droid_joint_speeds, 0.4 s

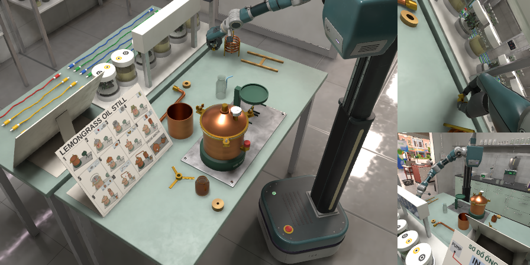R joints -18 55 0 63 42 -22 8, 341 -649 56, -9 -24 -97, 94 -34 -1, 1, tips 15 36 124, 16 60 126, 6 44 66, -10 41 59, -22 41 54. Torso joints 896. Base. Camera 745 1028 1250, -13 -67 -73, -98 20 -1

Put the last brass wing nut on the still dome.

[-0.27, 0.14, 0.35, 0.79, -0.27, -0.56, 0.37, 1.00, 0.001, 0.011, -0.005, 0.000, -0.007, -0.003, 0.000, 0.000, -0.004, 0.000, 0.002, -0.005, 0.000, 0.000, 0.000, 0.000, 0.000, 0.000, 0.000]
